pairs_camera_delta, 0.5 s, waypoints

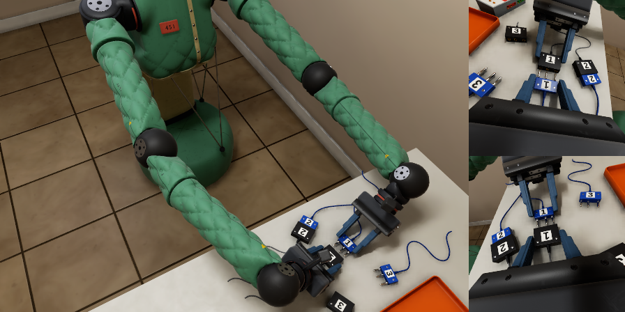R 228 253 938, 66 -5 75, 60 63 -49, 49. L 289 214 962, -65 74 17, -60 -63 49, 44. Camera 915, -1 -62 -79

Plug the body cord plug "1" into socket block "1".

R: position x=+0 y=+0 z=+0 rotation rx=+0.0 ry=-0.1 rz=+0.1 grip=-10 | L: position x=-8 y=+5 z=-2 rotation rx=-0.5 ry=-0.2 rz=+0.1 grip=-10
